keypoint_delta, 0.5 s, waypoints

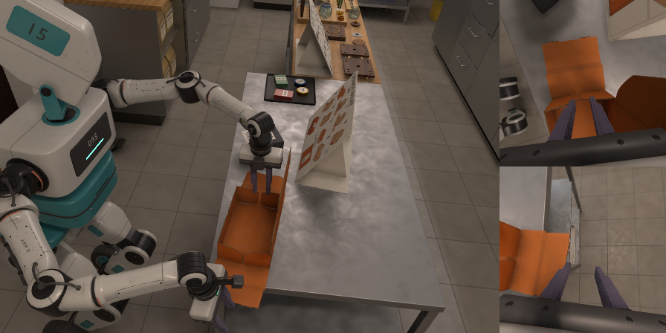R -12 995 525, 28 95 10, -22 16 -96, 55. L 86 944 942, 8 100 -2, 97 -8 -22, 32. Base. Camera 1023, 3 67 74, 100 -5 0

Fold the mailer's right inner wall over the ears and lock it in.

R500463496517442574520499586 L501512499501500499492500502 B500500500
